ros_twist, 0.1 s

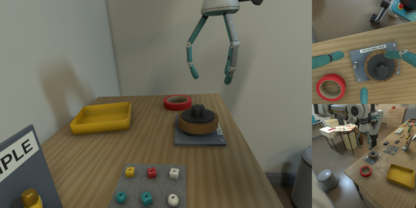R 434 -185 148, 0 0 -100, 5 100 0, 91, tips 0 -51 200, 45 26 200, -45 26 200. Base. Camera 184 258 270, 70 -62 -37, -68 -73 -8

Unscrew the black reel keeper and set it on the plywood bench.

twist: {linear: {x: 0.027, y: 0.116, z: -0.042}, angular: {x: -0.08, y: -0.02, z: -0.06}}
gripper: {position: 0.070}
thumb: {thumb_x: 0.000, thumb_y: 0.037, thumb_z: 0.000}
index: {index_x: -0.032, index_y: -0.019, index_z: 0.000}
middle: {middle_x: 0.032, middle_y: -0.019, middle_z: 0.000}
cmd_vel: {linear: {x: 0.000, y: 0.000}, angular: {z: 0.00}}
